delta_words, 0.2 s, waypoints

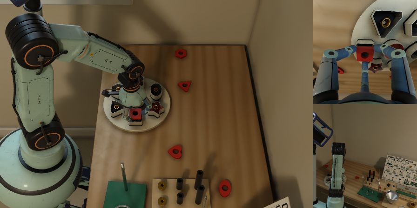R -84 1120 792, 1 100 0, 48 -1 88, 48, tips 0 -31 146, 29 16 146, -27 16 146. Base. Camera 1987, 0 80 60, 100 0 0

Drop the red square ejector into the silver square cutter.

R down 7 tipaway 0 close 14t500506499i492495498m506497498 B500499500
